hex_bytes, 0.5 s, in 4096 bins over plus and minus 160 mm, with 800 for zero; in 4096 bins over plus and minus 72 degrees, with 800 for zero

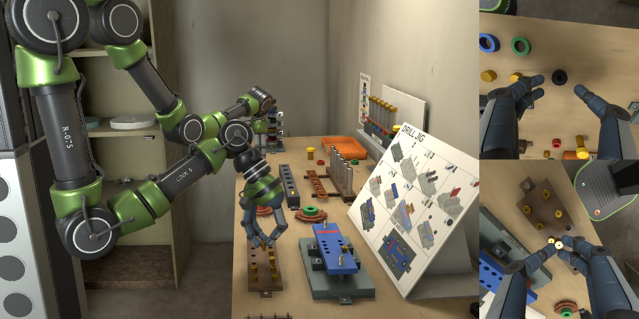R 36 457 896, -1 100 1, -88 -2 48, 2, tips 0 -12 145, 12 11 147, -12 4 145. L 60 473 1645, 1 100 0, 0 0 100, 45, tips 0 32 145, 12 -31 147, -12 -31 147. Base. Camera 531, -1 29 96, 100 4 0

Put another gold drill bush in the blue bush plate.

6402E96EF8767FB7F2FFF800800800800800800800800800800800800800800800A29800800800800800800800800800800800800
